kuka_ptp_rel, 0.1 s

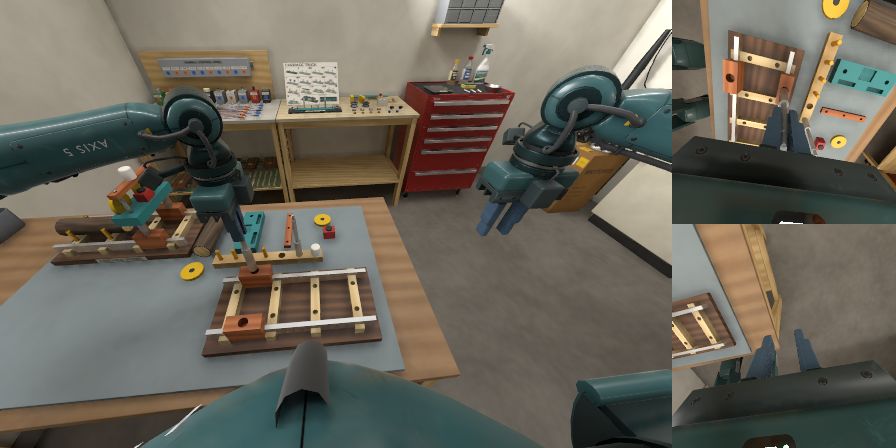R joints 108 73 -94 117 -78 100 -134, 378 -323 237, 0 0 -100, -2 -100 0, 30. L joints 99 39 -89 106 -82 95 -24, 436 147 214, 0 1 -100, 100 -1 0, 9. Torso joints 441. Base. Camera 112 -8 515, 73 -7 -67, -10 -100 0

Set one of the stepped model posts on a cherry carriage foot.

R: PTP_REL {A1 0.00, A2 0.05, A3 0.00, A4 0.02, A5 0.00, A6 0.00, A7 -0.03}
L: PTP_REL {A1 -0.27, A2 0.29, A3 -0.08, A4 0.43, A5 -0.40, A6 -0.46, A7 0.18}
L: GRIP(0.0)
